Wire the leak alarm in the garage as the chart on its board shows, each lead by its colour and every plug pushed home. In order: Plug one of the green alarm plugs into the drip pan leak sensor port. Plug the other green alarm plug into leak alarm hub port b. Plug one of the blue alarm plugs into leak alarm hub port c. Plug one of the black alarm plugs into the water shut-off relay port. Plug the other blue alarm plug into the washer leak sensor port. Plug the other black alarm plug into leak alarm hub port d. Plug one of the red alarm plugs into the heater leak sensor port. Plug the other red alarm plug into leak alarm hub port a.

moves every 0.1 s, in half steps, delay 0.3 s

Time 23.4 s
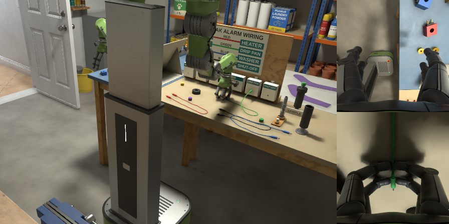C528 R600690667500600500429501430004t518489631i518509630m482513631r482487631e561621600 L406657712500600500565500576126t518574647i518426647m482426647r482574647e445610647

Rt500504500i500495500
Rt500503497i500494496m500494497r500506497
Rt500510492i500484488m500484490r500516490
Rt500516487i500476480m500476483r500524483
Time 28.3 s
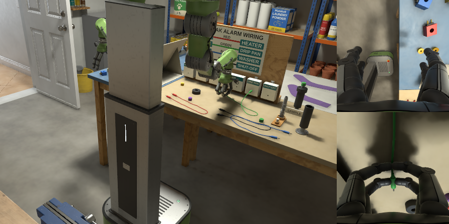C528 R600683667500600500427500432000t518493630i518505630m482510629r482490629e561619600 L406657712500600500565500576126t518574647i518426647m482426647r482574647e445610647

R493458523500566500500
R488482519499568502500
R483498515499570502500
R482504514500568500500t501517487
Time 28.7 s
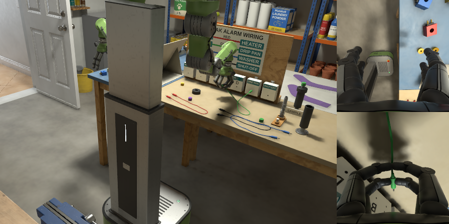C528 R598672672500600500406500465000t518493630i518505630m482510629r482490629e561616604 L406657712500600500565500576126t518574647i518426647m482426647r482574647e445610647

R479506516500568500500
R478508517500568500500
R481512521500560500500m500476484
R487512527502550501500
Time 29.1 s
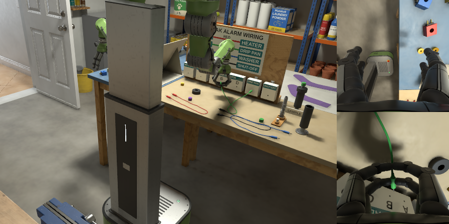C528 R595672676500600500401500516000t518493630i518506630m482510629r482490629e561616607 L406657712500600500565500576126t518574647i518426647m482426647r482574647e445610647

R494514532502534501500
R500516532500520500500
R503512525
R502506516
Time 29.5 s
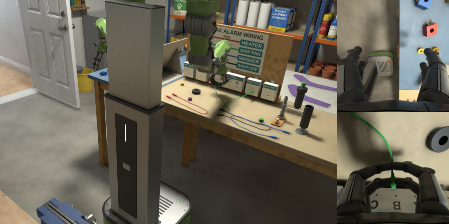C528 R591674682499600500416500555000t518493630i518505630m482510629r482489629e560616611 L406657712500600500565500576126t518574647i518426647m482426647r482574647e445610647

R500502504503500499500
hold
hold
hold
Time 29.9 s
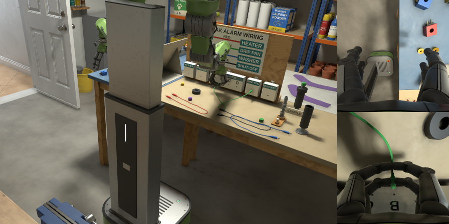C528 R592677687500600499420500559000t518493630i518505630m482510629r482489629e562613616 L406657712500600500565500576126t518574647i518426647m482426647r482574647e445610647

hold
R500500500
R503498503500502500500
R504496506
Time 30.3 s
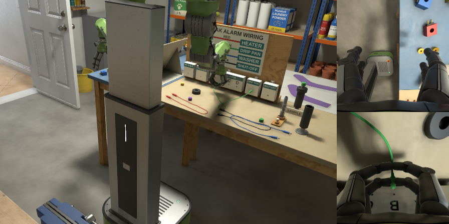C528 R592677687500600500420500559000t518493630i518505630m482510629r482489629e561613616 L406657712500600500565500576126t518574647i518426647m482426647r482574647e445610647

R506496507500504500500
R504498506
R504498506
R507498505
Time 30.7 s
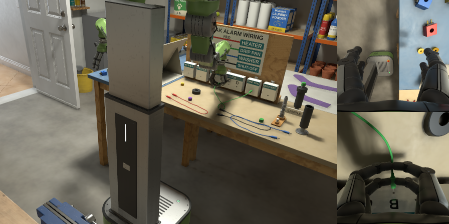C528 R592677689500600500420500560000t518493630i518505630m482510629r482489629e562612617 L406657712500600500565500576126t518574647i518426647m482426647r482574647e445610647

R507498505
R508494507
R508494507
R510494508
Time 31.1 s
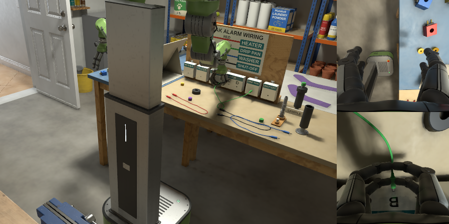C528 R593677690500600500421500561000t518493630i518505630m482510629r482489629e563611619 L406657712500600500565500576126t518574647i518426647m482426647r482574647e445610647

R509496510i500474479m500476483
R511496511
R513494511
R514494514r500525483
